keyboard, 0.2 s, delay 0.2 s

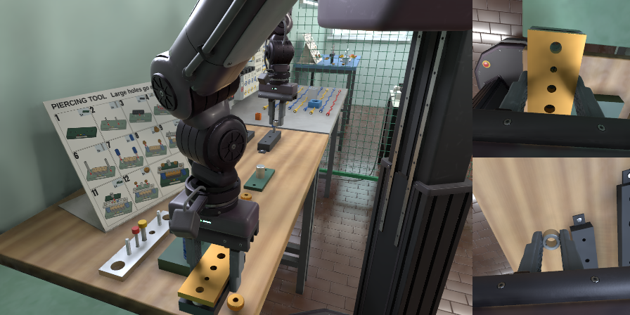R 128 301 1012, 0 100 0, -86 0 51, 20. L -29 340 372, 0 100 0, -93 0 36, 50. Base. Camera 427, 0 39 92, 100 0 0

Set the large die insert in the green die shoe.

R> a17 r7 s44 q1 x20 L> x10
